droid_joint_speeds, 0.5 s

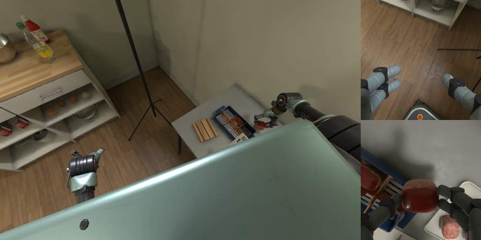R joints -20 58 72 -115 62 -71, 291 -614 116, -1 1 -100, -58 -81 0, 51, tips 0 -36 146, 12 32 147, -12 32 147. L joints -20 6 115 -13 -71 130, 400 327 169, 41 29 -87, 58 -82 0, 59, tips 0 39 145, 12 -37 147, -12 -38 147. Torso joints 935. Base. Camera 112 -24 877, 43 -16 -89, -35 -94 0

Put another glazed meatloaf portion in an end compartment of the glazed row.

[0.69, -0.47, -0.11, -0.65, 0.47, 0.76, 0.71, 0.000, 0.000, 0.000, 0.000, 0.000, 0.000, 0.000, 0.000, 0.000, 0.00, 0.00, 0.00, 0.00, 0.00, 0.00, 0.53, 0.000, 0.000, 0.000, 0.000, 0.000, 0.000, 0.000, 0.000, 0.000, 0.000, 0.000, 0.000, 0.000]
